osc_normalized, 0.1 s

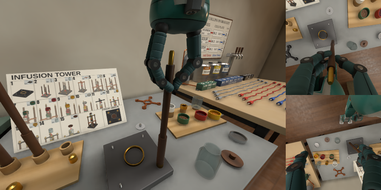R 249 -303 1164, 0 0 -100, 0 100 0, 126, tips 0 -75 146, 12 74 147, -12 74 147. L 356 -134 1022, 0 0 -100, -13 -99 0, 2, tips 0 10 144, 12 -12 146, -12 -6 145. Base. Head -17 23. Camera 196 -27 1075, 88 -27 -39, -29 -96 0

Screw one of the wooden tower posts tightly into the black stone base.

[0.000, 0.000, 0.000, 0.000, 0.000, 0.000, -1.00, 0.000, 0.000, 0.000, 0.000, 0.000, 0.000, 0.000, 0.000, 0.000, -0.004, 0.002, -0.005, -0.001, -0.003, -0.338, 1.00, 0.000, 0.007, 0.001, 0.000, 0.000, 0.000, 0.000, -0.006, 0.000, 0.000, 0.000, 0.000, 0.000, 0.000]
